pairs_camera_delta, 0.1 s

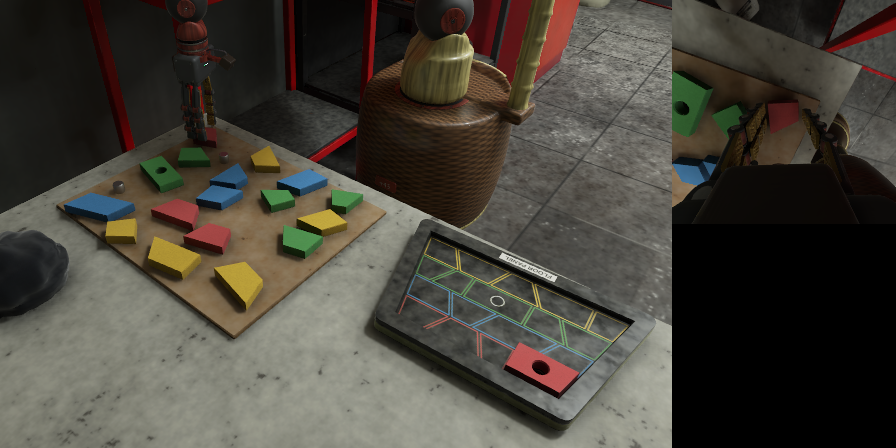R -307 -232 1296, -3 77 64, 29 -61 74, 60. Base. Camera 709, 2 -77 -64

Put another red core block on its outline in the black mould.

position x=+1 y=+8 z=+6 rotation rx=+0.0 ry=-0.1 rz=+0.0 | base forward=+0 left=+0 turn_left=+0.0
